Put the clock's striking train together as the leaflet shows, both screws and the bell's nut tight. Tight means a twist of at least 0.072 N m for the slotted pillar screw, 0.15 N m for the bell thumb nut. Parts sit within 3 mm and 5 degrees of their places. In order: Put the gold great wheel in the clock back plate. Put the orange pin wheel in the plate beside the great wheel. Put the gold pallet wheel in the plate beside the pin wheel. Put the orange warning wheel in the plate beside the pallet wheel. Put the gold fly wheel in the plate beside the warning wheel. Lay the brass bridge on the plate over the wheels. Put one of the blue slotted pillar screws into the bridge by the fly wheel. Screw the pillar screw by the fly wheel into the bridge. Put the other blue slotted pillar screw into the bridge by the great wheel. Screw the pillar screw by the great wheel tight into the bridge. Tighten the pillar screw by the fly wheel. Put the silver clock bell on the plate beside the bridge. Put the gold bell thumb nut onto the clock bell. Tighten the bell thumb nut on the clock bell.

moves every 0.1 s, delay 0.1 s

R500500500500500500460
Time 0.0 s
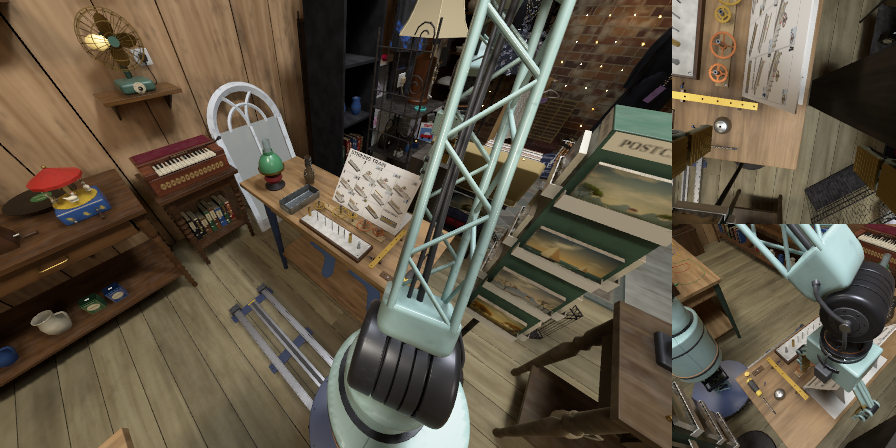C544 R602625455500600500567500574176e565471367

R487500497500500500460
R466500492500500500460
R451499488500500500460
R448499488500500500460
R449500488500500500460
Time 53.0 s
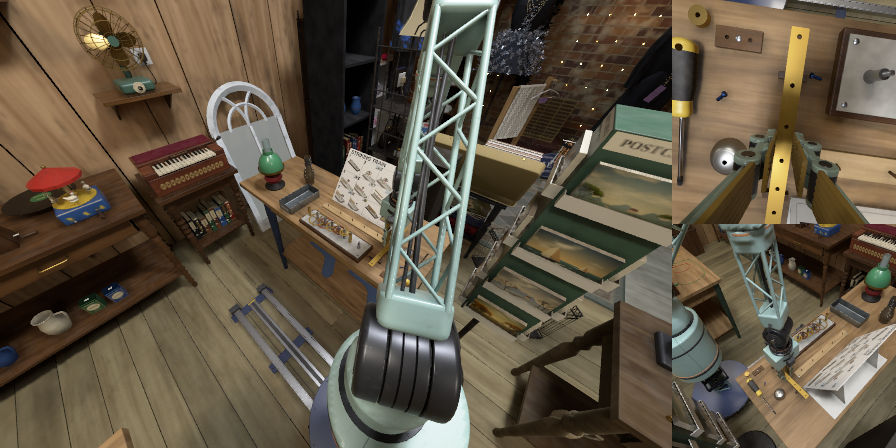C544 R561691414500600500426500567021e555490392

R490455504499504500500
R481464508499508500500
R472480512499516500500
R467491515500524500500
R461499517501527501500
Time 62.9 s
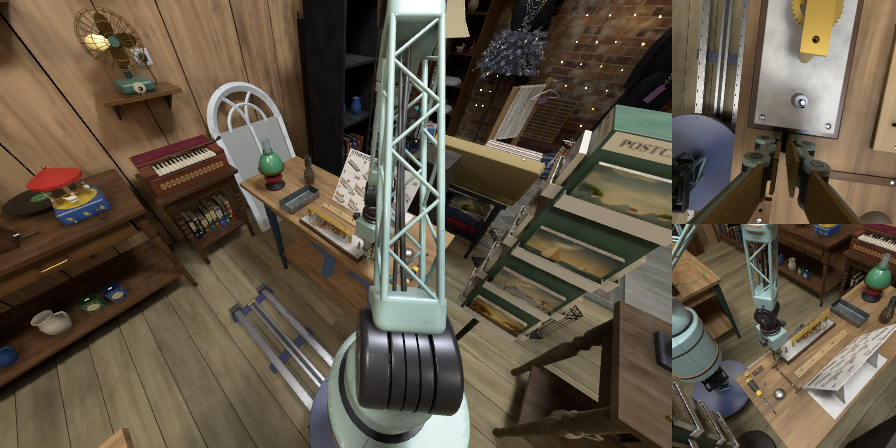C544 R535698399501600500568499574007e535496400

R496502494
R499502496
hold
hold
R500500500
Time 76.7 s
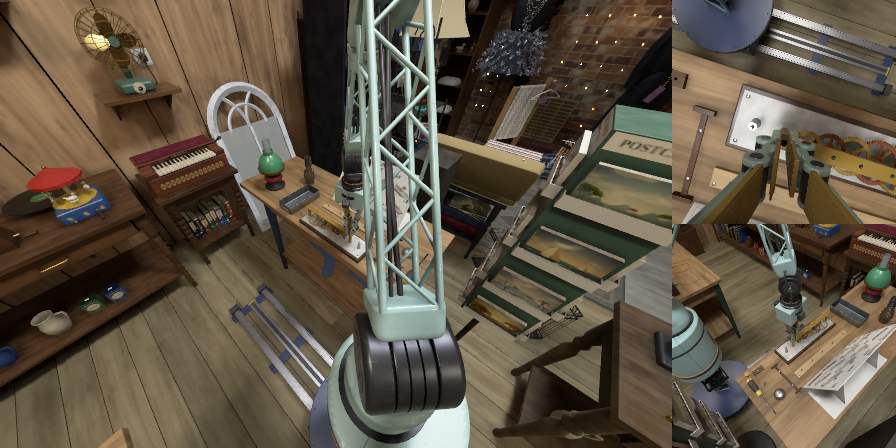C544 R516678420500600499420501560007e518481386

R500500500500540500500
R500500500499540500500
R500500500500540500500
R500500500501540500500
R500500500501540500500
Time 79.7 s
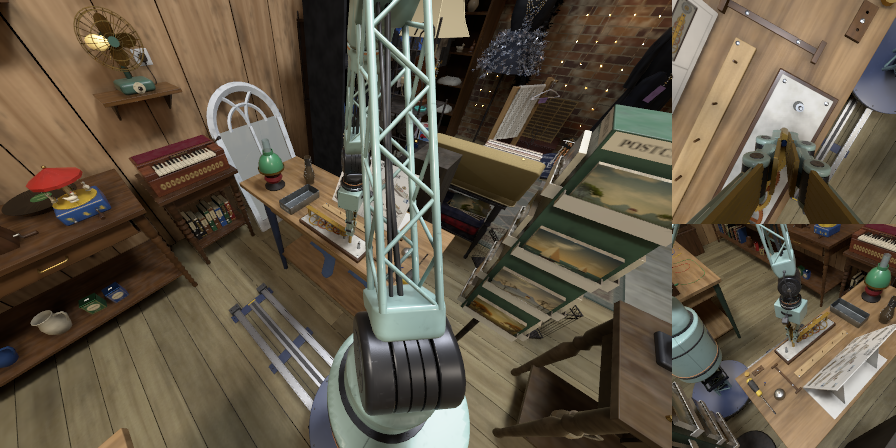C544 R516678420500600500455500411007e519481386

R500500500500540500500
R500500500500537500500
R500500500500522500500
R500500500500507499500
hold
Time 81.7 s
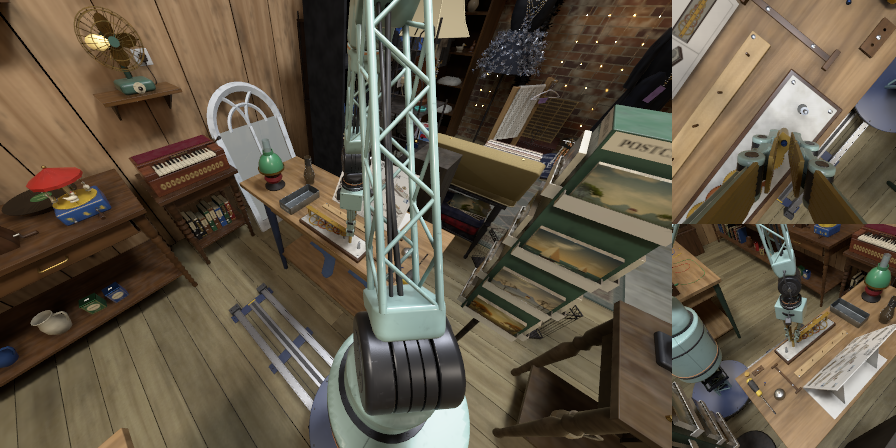C544 R516678420500600500486500401016e519481385

R500501500500460500500
R500502500500460500500
R500501500500460500500
R500501500500460500500
R500501500500460500500
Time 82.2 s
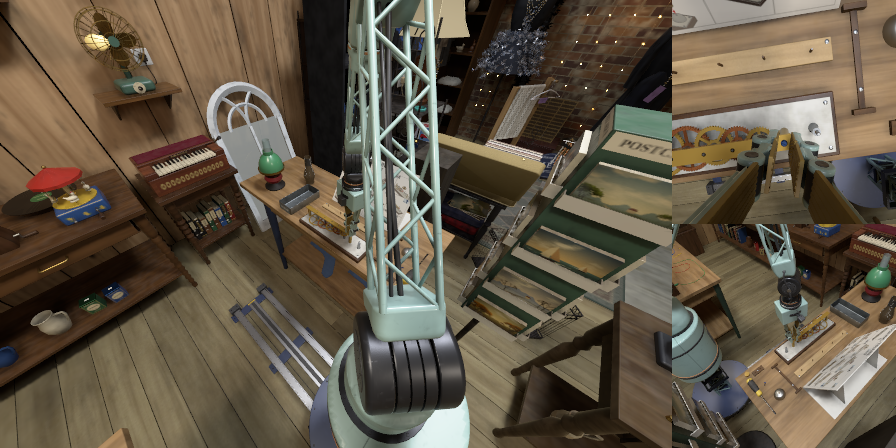C544 R516678420500600500558500418016e519481385

R500501500500460499500
R500501500500460499500
R500501500499460500500
R500501500499460500500
R500501500500460500500
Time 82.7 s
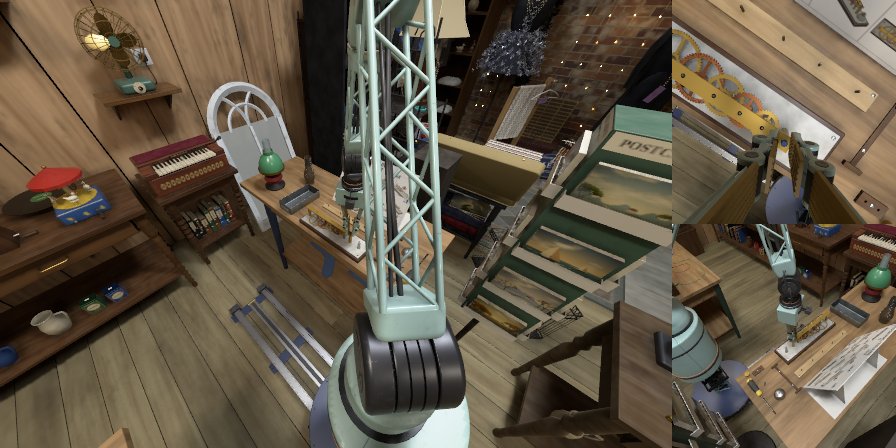C544 R516678420500600500598500480016e519481385

R500501499500460500500
R501501499500460500500
R500501500500460500500
R500501500500460500500
R500501500500460500500
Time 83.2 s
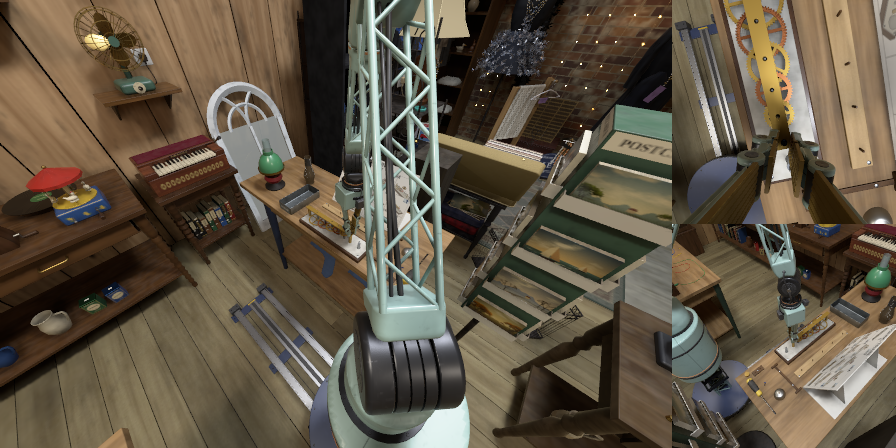C544 R516678420500600500585500552016e519481386

R500501500500460499500
R500501501500460499500
R500501500500460500500
R500501500500460500500
R499501500500460500500
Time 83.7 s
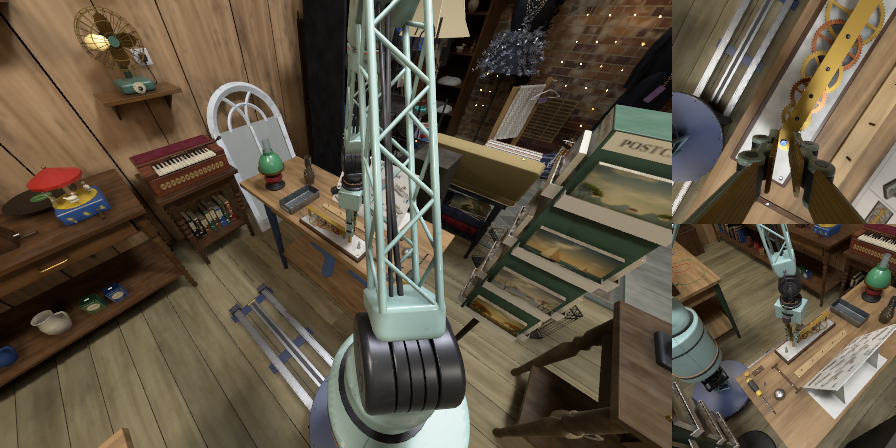C544 R516678420500600500526500596016e519481385

R499501500500460500500
R500501500500459500500
R500501500500459500500
R500501500500460500500
R500501500499460500500
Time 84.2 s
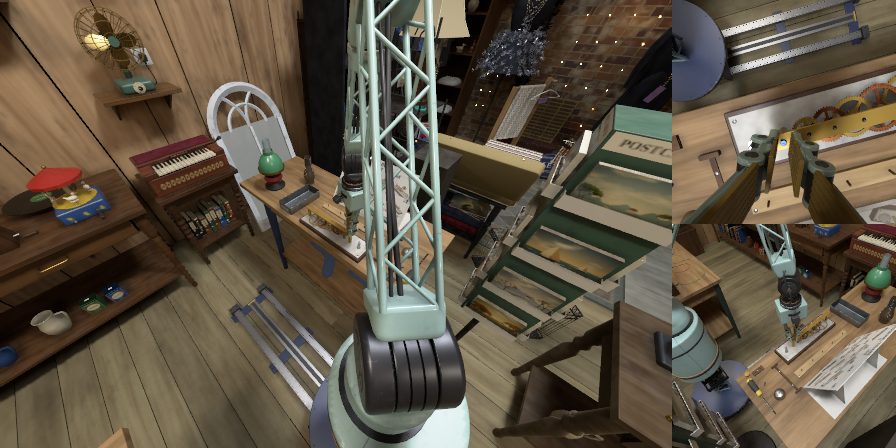C544 R516678420500600500452500588016e519481385

R500501500499460500500
R500501500500460500500
R500501499500468500500
R500501500500483500500
hold
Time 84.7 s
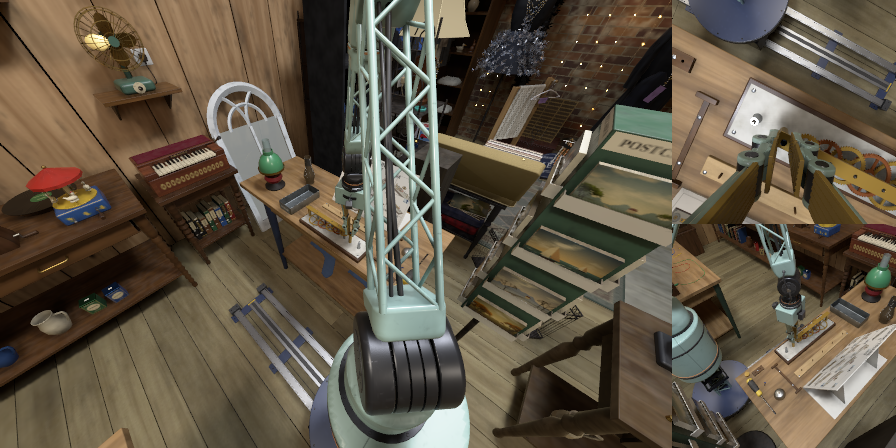C544 R516678420500600500407500536016e519481385

hold
R500501500499501499484
hold
R500501500500501500500
R500500500
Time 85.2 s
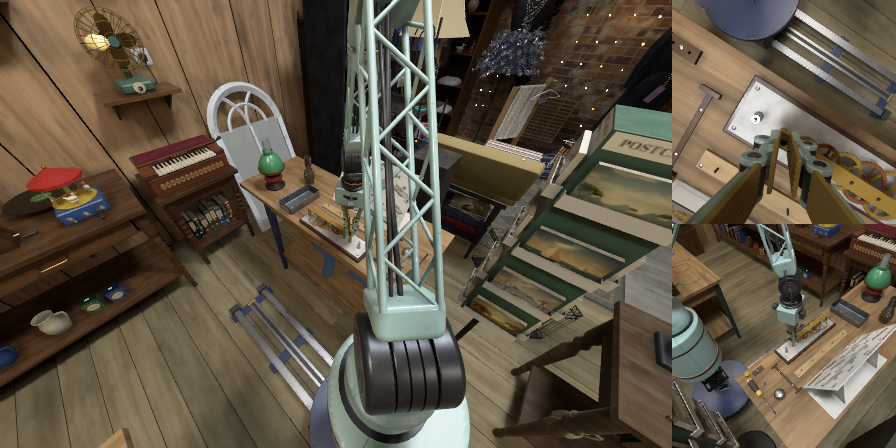C544 R516678420501600500405501532009e518481386

R500500500500502500500
R500500500500515500500
R500500500500531500500
R500500500500539500500
R500500500500540500500
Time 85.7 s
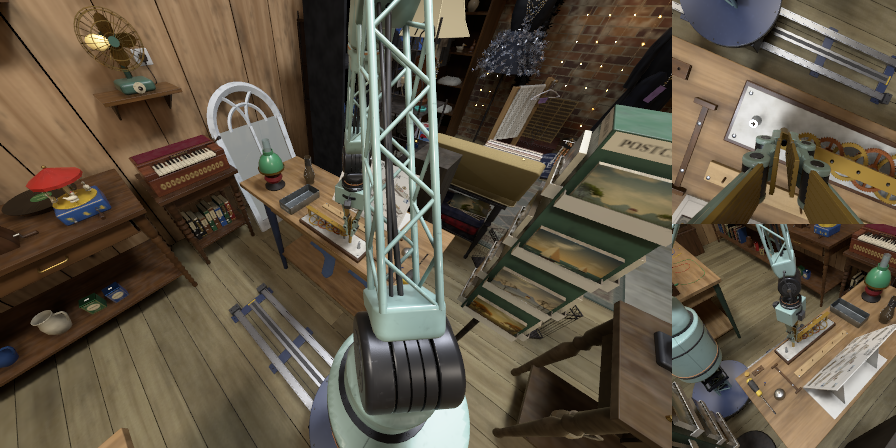C544 R516678420500600500415500553007e519481386

R500500500500540500500
R500500500500540500500
R500500500500540499500
R500500500500540500500
R500500500500540500500
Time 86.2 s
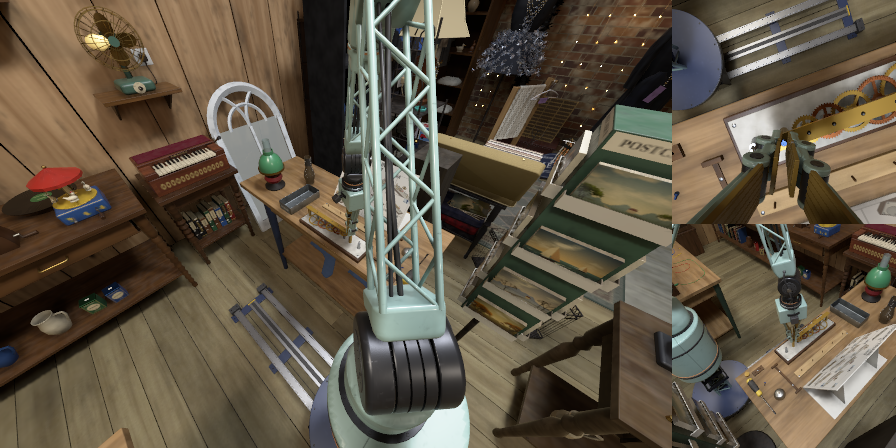C544 R516678420500600500474500597007e519481386

R500500500500540500500
R500500500500540500500
R500500500500540500500
R500500500500540499500
R500500500500541500500
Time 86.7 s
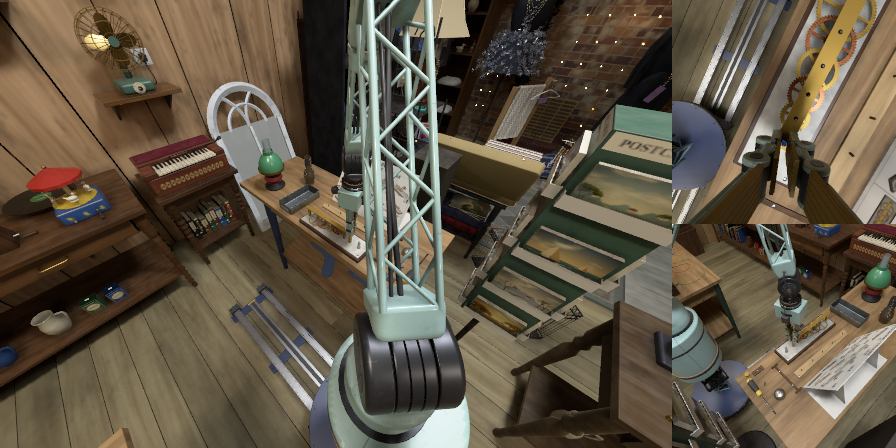C544 R516678420500600500547500588007e519481386

R500500500500541500500
R500500500500540500500
R500500500500540500500
R500500500500540500500
R500500500500540500500
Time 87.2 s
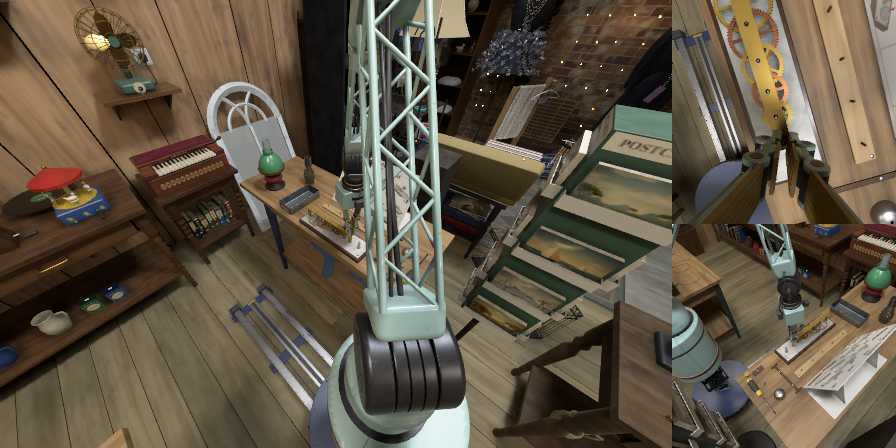C544 R516678420500600500595500531007e519481385

R500500500500540500500
R500500500500540500500
R500500500500540500500
R500500500500540500500
R500500500500540500500
